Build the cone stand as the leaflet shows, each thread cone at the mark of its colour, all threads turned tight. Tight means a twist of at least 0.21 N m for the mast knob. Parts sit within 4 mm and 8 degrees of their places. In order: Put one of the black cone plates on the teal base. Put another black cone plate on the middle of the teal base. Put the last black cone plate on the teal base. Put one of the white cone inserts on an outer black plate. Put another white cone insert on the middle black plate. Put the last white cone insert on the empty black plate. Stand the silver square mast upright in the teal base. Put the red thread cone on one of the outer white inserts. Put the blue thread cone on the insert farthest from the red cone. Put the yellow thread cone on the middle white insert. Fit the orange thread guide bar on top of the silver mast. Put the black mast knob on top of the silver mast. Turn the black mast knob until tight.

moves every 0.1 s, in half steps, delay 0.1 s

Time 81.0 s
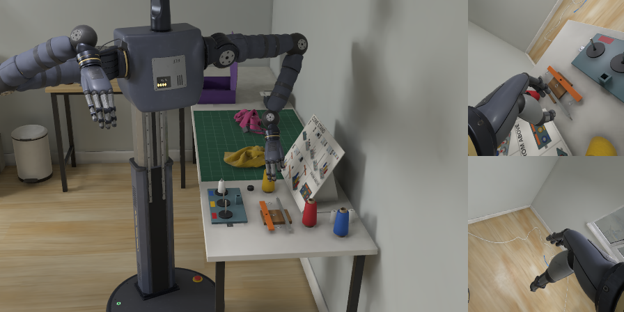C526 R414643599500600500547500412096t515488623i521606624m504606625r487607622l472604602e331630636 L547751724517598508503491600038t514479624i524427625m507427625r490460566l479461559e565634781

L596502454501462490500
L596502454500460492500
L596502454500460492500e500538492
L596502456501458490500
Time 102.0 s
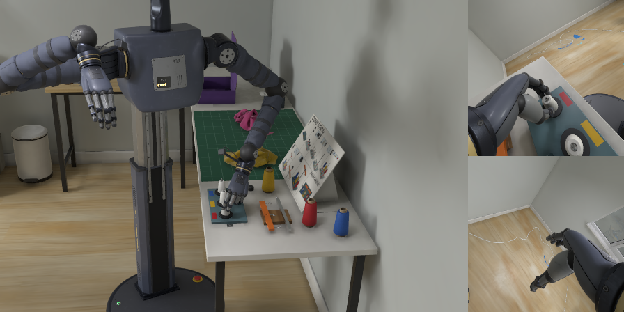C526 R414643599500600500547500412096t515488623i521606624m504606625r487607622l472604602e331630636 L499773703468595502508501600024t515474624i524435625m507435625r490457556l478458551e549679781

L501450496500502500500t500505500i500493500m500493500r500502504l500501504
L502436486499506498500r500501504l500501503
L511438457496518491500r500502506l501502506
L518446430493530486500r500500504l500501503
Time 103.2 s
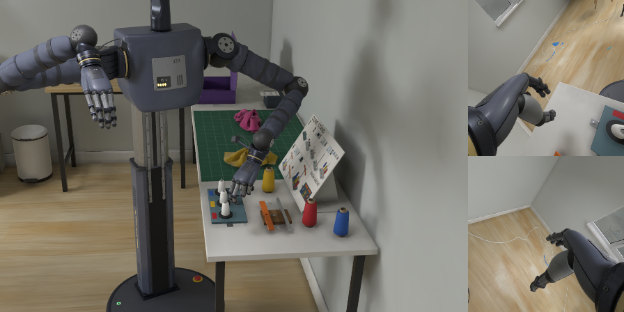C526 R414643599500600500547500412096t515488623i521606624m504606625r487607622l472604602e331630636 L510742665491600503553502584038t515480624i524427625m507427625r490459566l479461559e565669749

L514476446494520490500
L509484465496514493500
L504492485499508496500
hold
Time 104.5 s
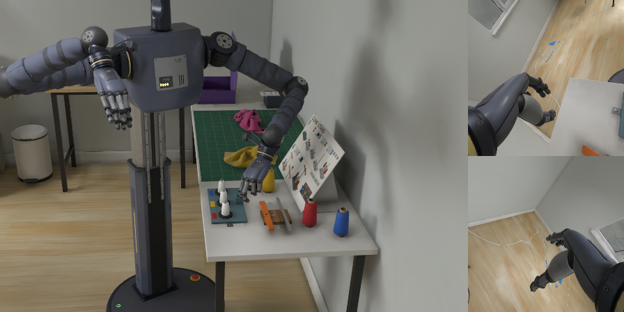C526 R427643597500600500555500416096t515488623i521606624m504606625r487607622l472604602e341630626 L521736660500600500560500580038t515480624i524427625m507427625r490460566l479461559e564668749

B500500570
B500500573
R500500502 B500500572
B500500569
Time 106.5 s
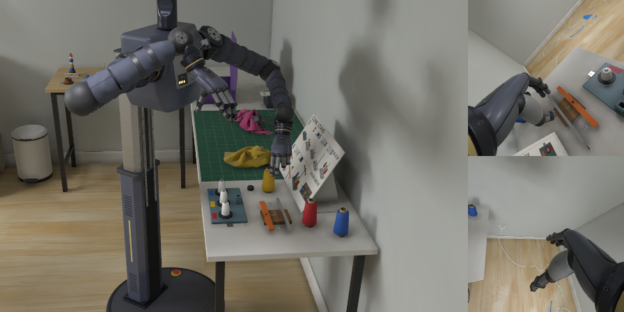C526 R490643609500600500587500451096t515488623i521606624m504606625r487607622l472604602e400630596 L545737708499600500511500599036t515479624i524428625m507428625r490460566l479461559e542669808

L507524504500454500500t500496500i500504500m500504500
L509530504500448500500t501500500i500501500m500501500
L511534505500444498500t500494499i500504499m500504499r500500499
L511536505500444498500t500498500i500501500m500501500r499500500
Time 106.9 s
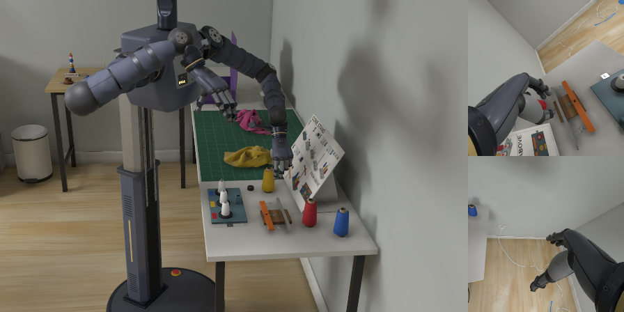C526 R490643609500600500587500451096t515488623i521606624m504606625r487607622l472604602e400630596 L547741708499600500482500598027t515475624i524433625m507433625r490460566l479461559e538674810

L511538505500444500500t500493499i500504499m500504499r500500499
L511538505500444500500t500501500i500499500m500499500r500500501
L511540505500444498500
L513540507502442499500
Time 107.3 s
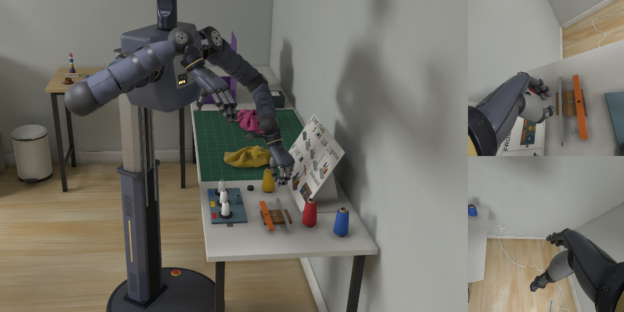C526 R490643609500600500587500451096t515488623i521606624m504606625r487607622l472604602e400630596 L549750709499600500442500582019t515470623i524436625m507436625r490460566l479461559e529685809

L511536505502442499500t500501501
L509534504500444498500
L509532504500444498500e464540462
L509532504500444500500
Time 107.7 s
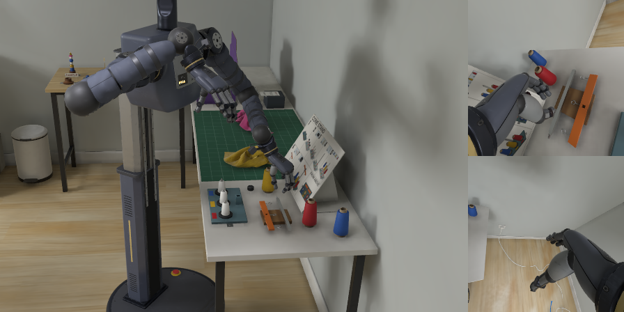C526 R490643609500600500587500451096t515488623i521606624m504606625r487607622l472604602e400630596 L552758711500600500413500550024t515473624i524434625m507434625r490460566l479461559e519696803

L508532502502444500500
L505534503502446499500
L503534503500452498500
L502530500500462500500
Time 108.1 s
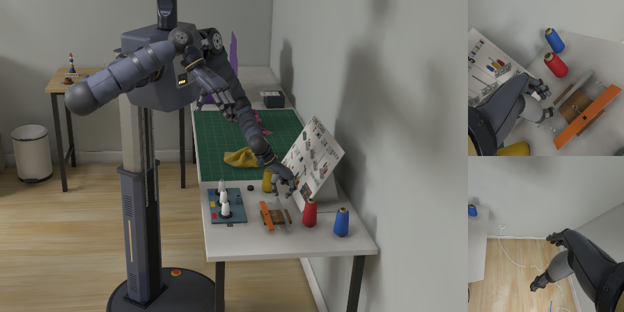C526 R490643609500600500587500451096t515488623i521606624m504606625r487607622l472604602e400630596 L554765712500600500400500509024t515473625i524434625m507434625r490460566l479461559e511704793

L500524500502474500500
L500512500
L500504500500498500500
hold
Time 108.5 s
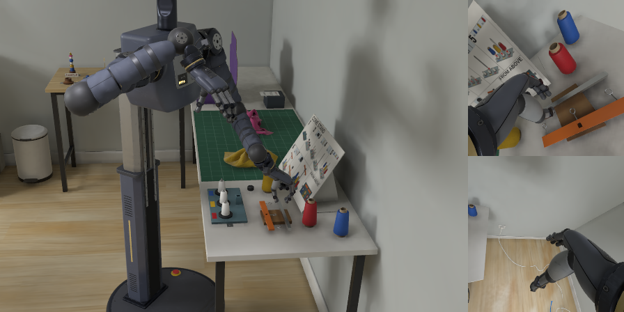C526 R490643609500600500587500451096t515488623i521606624m504606625r487607622l472604602e400630596 L554770712500600500401500488024t515473625i524434625m507434625r490460566l479461559e507708786

hold
L502510500
L504520501
L502532499e502500492
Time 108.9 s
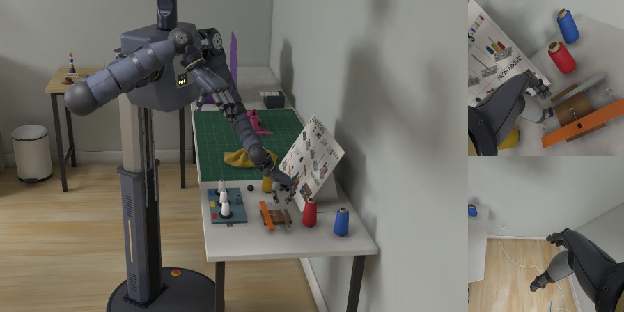C526 R490643609500600500587500451096t515488623i521606624m504606625r487607622l472604602e400630596 L554772712499600500401500488024t515473625i524434625m507434625r490460566l479461559e507708786

L502538499e501502490
L502532500e498504491
L500522500e498502493
L498512500
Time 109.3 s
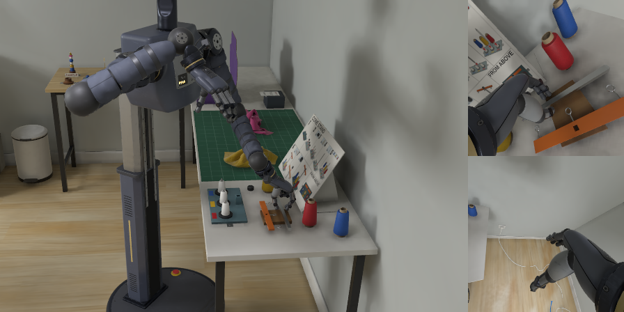C526 R490643609500600500587500451096t515488623i521606624m504606625r487607622l472604602e400630596 L555779712499600500401499488024t515473625i524434625m507434625r490460566l479461559e507708784

hold
hold
hold
Lt500494500i500503501m500504501
hold
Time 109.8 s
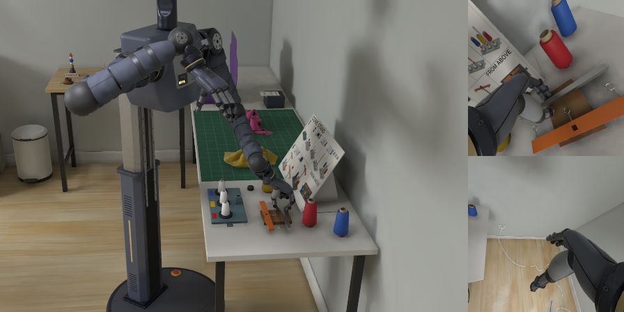C526 R490643609500600500587500451096t515488623i521606624m504606625r487607622l472604602e400630596 L554780711500600500401500488024t515472625i524434625m507434625r490460566l479461559e507708783

Lt500494500i500505500m500505500
Lt500495500i500507500m500506500
Lt500495500i500506500m500506500
Lt500495500i500506500m500506500
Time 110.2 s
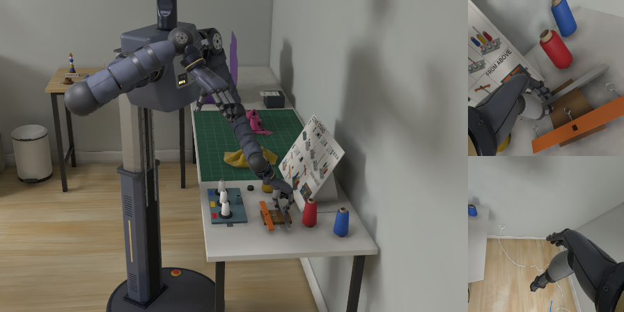C526 R490643609500600500587500451096t515488623i521606624m504606625r487607622l472604602e400630596 L554780711500600500401500488010t515465625i524441626m507441626r490460566l479461559e507708783

Lt501487496i499507498m499506497r500500499
Lt504464481i496518492m498516490r500500497l500500498
Lt509448462i494527484m498526482
Lt511446456i494531481m499529480r500500497l501500497
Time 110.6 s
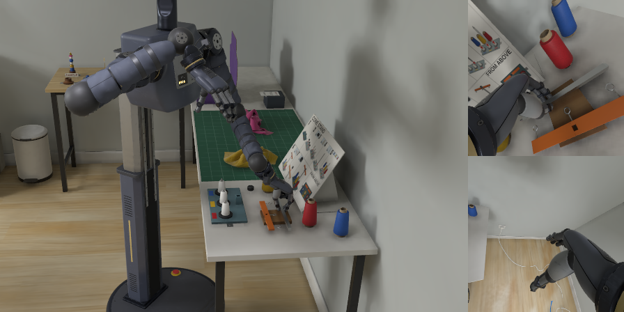C526 R490643609500600500587500451096t515488623i521606624m504606625r487607622l472604602e400630596 L554780711500600500401500488006t515463624i523442626m504442625r490460565l479460558e507708783

Li494533481m500529480r500500497
Lt509447458r500500497l501499498
Lr500500497l500500498
Lr500500497l500500498
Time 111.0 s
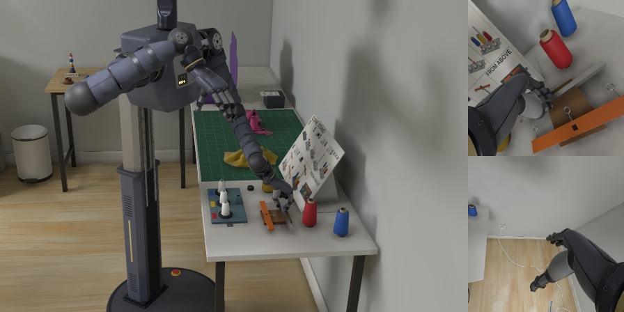C526 R490643609500600500587500451096t515488623i521606624m504606625r487607622l472604602e400630596 L554780712500600500401500488005t516462624i524441626m506442625r490460561l479460555e507708783

hold
L500492500r500499497l500499498
L500478500
L500456500500500498500
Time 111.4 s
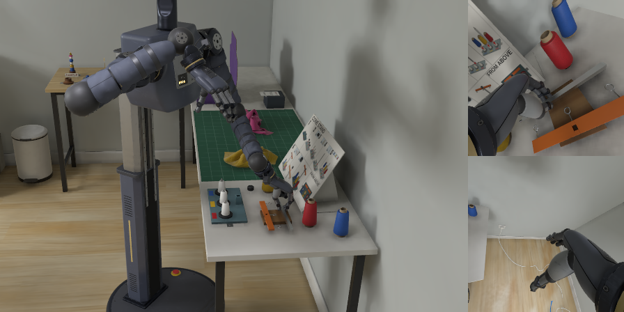C526 R490643609500600500587500451096t515488623i521606624m504606625r487607622l472604602e400630596 L554779711500600500401500488005t516462624i524441626m506442625r490460558l479459553e507708784

L498434501501502496500r500499499l500499499
L489426501505512489500
L479430503510526476500e511488536
L472438503512536468500r499499499l500500499
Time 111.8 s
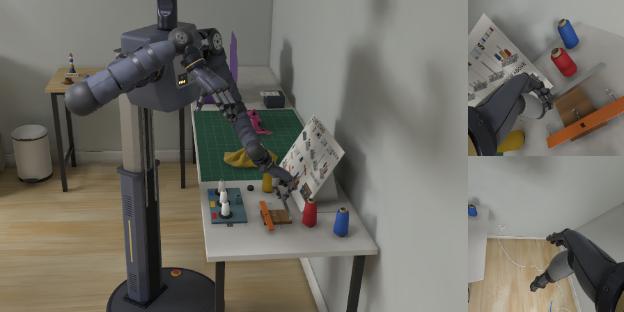C526 R490643609500600500587500451096t515488623i521606624m504606625r487607622l472604602e400630596 L553764712507600502400507495005t516462624i524441626m506442625r490459557l478458551e508707788

L472448505513538466500
L471458507513538466500
L472464505511538466500
L471466507513536466500
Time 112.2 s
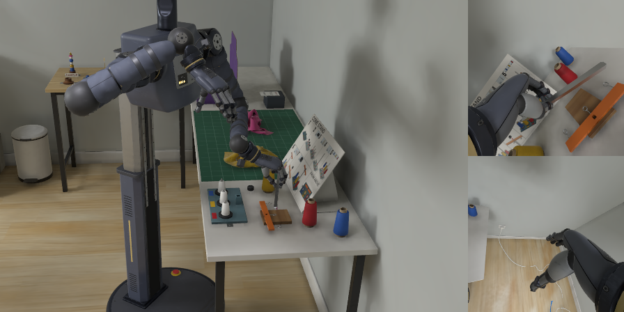C526 R490643609500600500587500451096t515488623i521606624m504606625r487607622l472604602e400630596 L548753713534594506408531525005t516462624i524442626m506442625r490458556l478458551e510704796

L471468509515536465500
L470468513515536465500
L471468517517532465500e512480532
L471468524522528464500e511482528
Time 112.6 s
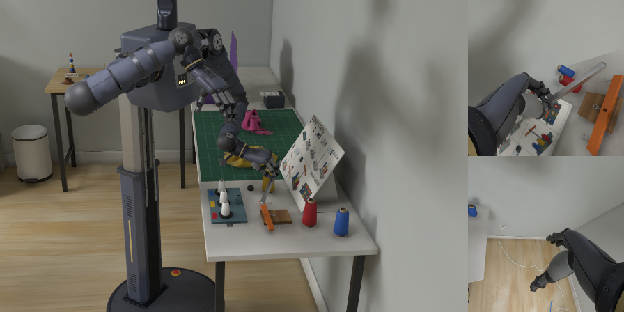C526 R490643609500600500587500451096t515488623i521606624m504606625r487607622l472604602e400630596 L542745715559581504430549552005t516462624i524442626m506442625r490458556l478458551e510701804

L471470532526524461500e503484528
L468474543532514463500e496488524
L470478554536502464500
L468480554538496466500
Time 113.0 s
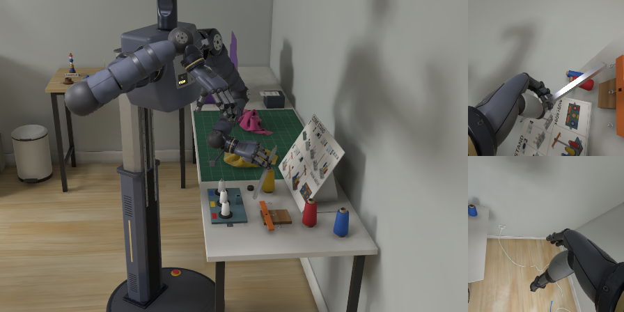C526 R490643609500600500587500451096t515488623i521606624m504606625r487607622l472604602e400630596 L536738724580559509454551572005t516462624i524442626m506442625r490458556l478458551e512697810

L461480546539494467500
L451476529541498469500t508448458r500499500
L440470509544506474500
L430470490545514476500
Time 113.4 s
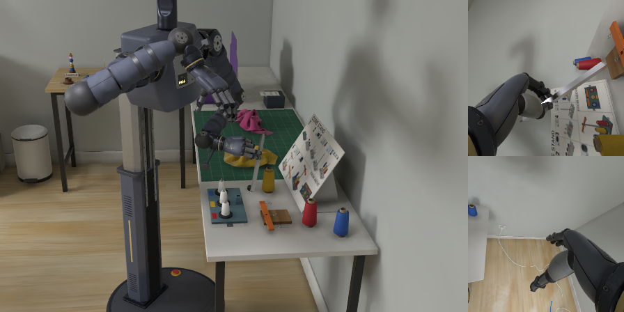C526 R490643609500600500587500451096t515488623i521606624m504606625r487607622l472604602e400630596 L525731733592529525465534587005t516461624i524442626m506442625r490457556l478458551e505699812

L426476475545518478500e483520477
L433496472542520480500
L450526479538522481500
L468544488529520483500
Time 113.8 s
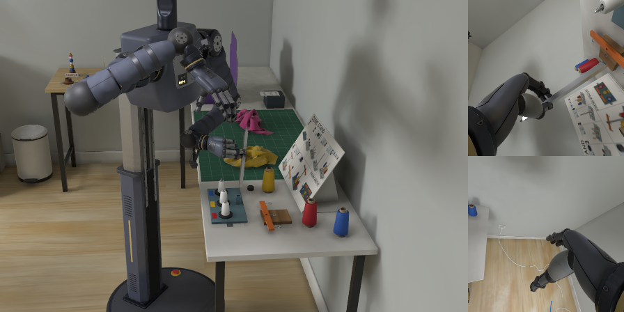C526 R490643609500600500587500451096t515488623i521606624m504606625r487607622l472604602e400630596 L512728728598509518481511597005t516461624i524441626m506442625r490457556l478458551e502703808

L485546496519514488500
L496532499510508494500
L500514500
hold
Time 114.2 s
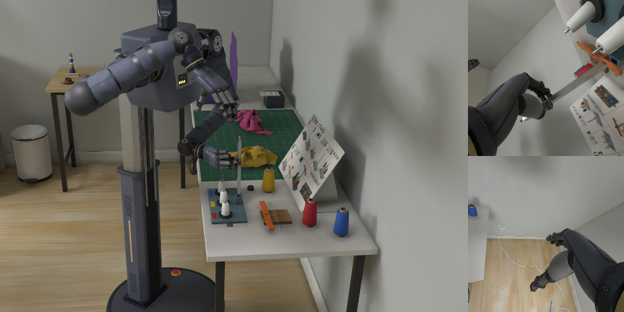C526 R490643609500600500587500451096t515488623i521606624m504606625r487607622l472604602e400630596 L509736726600499510490500600005t516461624i524441626m506442625r490457556l478458551e500704806

Lt508448459i493534480
hold
L500500502501502502500
L499502504504510501500
L499502504506512501500
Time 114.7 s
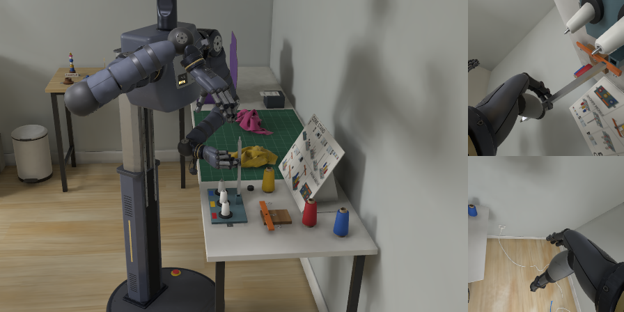C526 R490643609500600500587500451096t515488623i521606624m504606625r487607622l472604602e400630596 L509736726600500509491499600005t516461624i524441626m506442625r490457556l478458551e501704807

L501502502504508501500
L502504500
L500506500
L500508500
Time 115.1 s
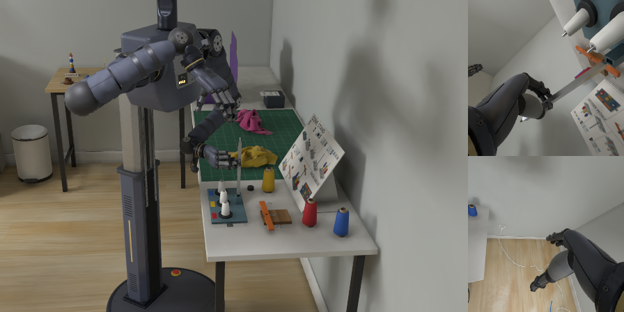C526 R490643609500600500587500451096t515488623i521606624m504606625r487607622l472604602e400630596 L509737727600501503497497600005t516461624i524441626m506442625r490457556l478458551e503702809

L500510500
L500510500
L500510500
L500508500
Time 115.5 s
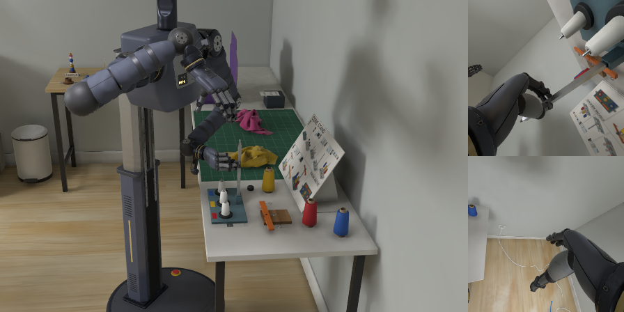C526 R490643609500600500587500451096t515488623i521606624m504606625r487607622l472604602e400630596 L509739727600500503497497600005t516461624i524441626m506442625r490457556l478458551e502703808

hold
Lt507448460
hold
hold
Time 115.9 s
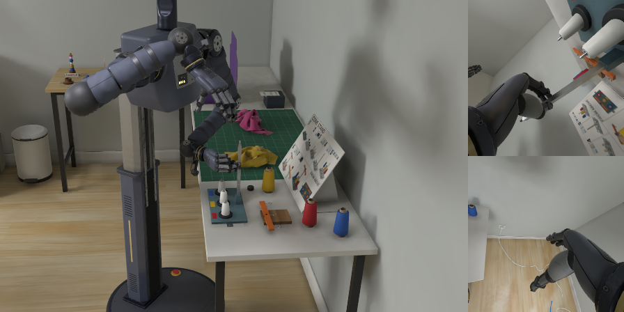C526 R490643609500600500587500451096t515488623i521606624m504606625r487607622l472604602e400630596 L509740727600501503497497600005t515461624i524442626m506442625r490457556l478458551e502703808

L500512502
L500524502
L500528500
L500526500e499506487
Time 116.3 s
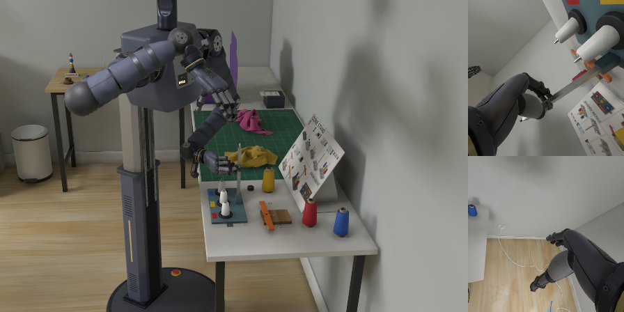C526 R490643609500600500587500451096t515488623i521606624m504606625r487607622l472604602e400630596 L509744727600500503497497600005t515461624i524442626m506442625r490457556l478458551e501703807

L500520500
L500514500
L500508500
hold
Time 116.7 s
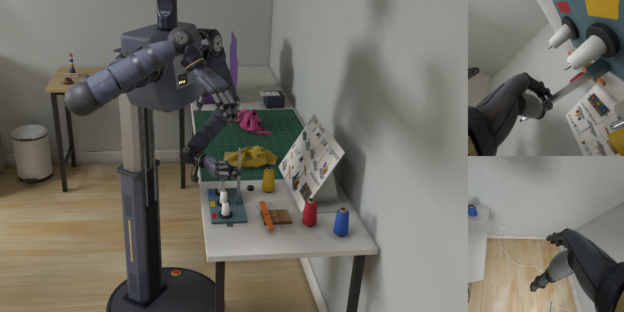C526 R490643609500600500587500451096t515488623i521606624m504606625r487607622l472604602e400630596 L509748727600500503497497600005t515461624i524442626m506442625r490457556l478458551e501704805

hold
Lt502469485i497519492m499516492
Lt501500500i500501500m500501500
L500498500t500501500i499498500m500499500
Lt500501500i499497500m501497500
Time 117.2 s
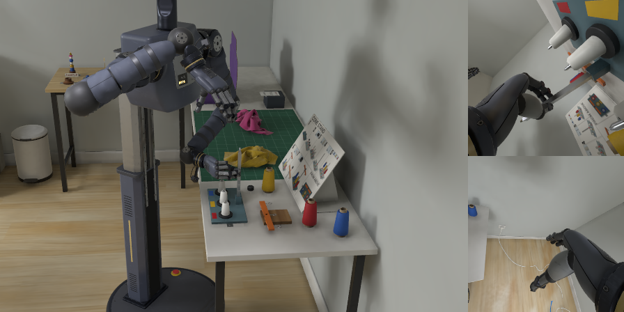C526 R490643609500600500587500451096t515488623i521606624m504606625r487607622l472604602e400630596 L509748727600501503497497600008t515464624i525441626m505441626r490457556l478458551e501704805

L500496502t500502499i499496499m500496499
L498496501t500508499i500493499m500493499r500501502l500501501
L484498500t500516500i500486500m500486500r500503503l501502505
L466500497t500522500i500480500m500479500r500502506l501501504
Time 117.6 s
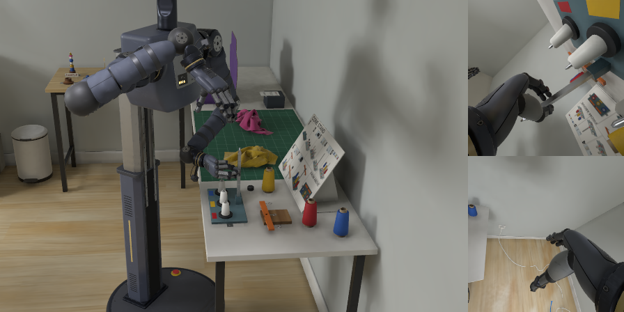C526 R490643609500600500587500451096t515488623i521606624m504606625r487607622l472604602e400630596 L508747727600501503497497600020t516470624i524434625m506435625r490458557l478459551e501704805

L443500498i500486500m501486500r500501504l501502504
L429498494500498502500t499509500l501501504
L454494472500488515500i500499500r500500502l500500504
L493488447501476527500r500500502
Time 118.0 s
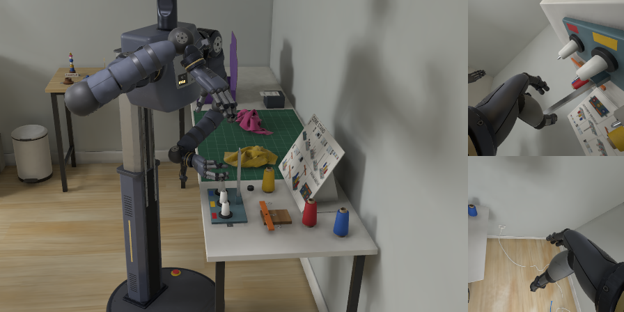C526 R490643609500600500587500451096t515488623i521606624m504606625r487607622l472604602e400630596 L496747725600503504496496600056t515489624i524418625m507418625r490460562l479461557e493707803

L538486431502470533500r500500502e492518450
L574486430499468537500r500500502l501500501e511512447
L593484437495468536500r500500502e520508454
L598484449489470534500e523504458
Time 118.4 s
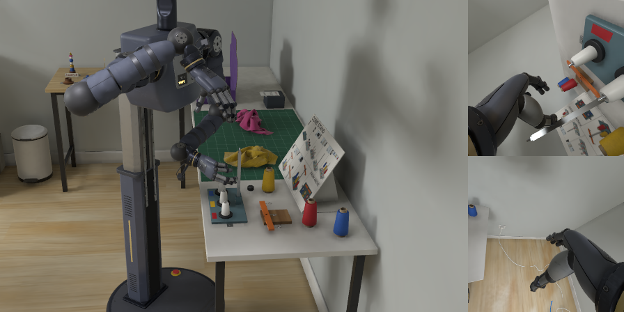C526 R490643609500600500587500451096t515488623i521606624m504606625r487607622l472604602e400630596 L506745712592528527474493596056t515489624i524418625m507418625r490460565l479461560e490711793

L602484464480470530500r500500501e528500470
L604482479473468526500e532496481
L607482494468468521500e534492494
L609484503464470518500
